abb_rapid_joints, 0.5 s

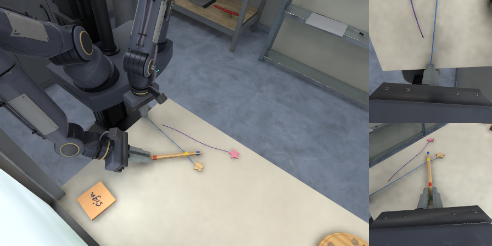R joints 50 32 11 124 74 36 19, 419 -266 20, 57 59 -58, 72 -70 0, 9. L joints -53 55 3 100 -21 43 64, 297 -143 17, 0 0 -100, -14 -99 0, 0. Torso joints 464. Camera 681 -490 660, -31 51 -80, 80 60 7
T_ROB_R: MoveAbsJ [50.4,31.9,10.7,123.5,73.9,35.8,19.5], vmax, fine, tool0;
T_ROB_R: g_MoveTo 9.0;
T_ROB_L: MoveAbsJ [-52.5,55.5,2.7,100.4,-20.5,42.5,63.8], vmax, fine, tool0;
T_ROB_L: g_MoveTo 0.0;
Set_torso [464.0];

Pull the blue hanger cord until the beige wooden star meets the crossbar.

T_ROB_R: MoveAbsJ [49.5,32.7,11.0,122.4,74.3,35.2,20.1], vmax, fine, tool0;
T_ROB_R: g_MoveTo 0.0;
T_ROB_L: MoveAbsJ [-54.5,54.3,2.6,104.0,-20.2,40.6,66.0], vmax, fine, tool0;
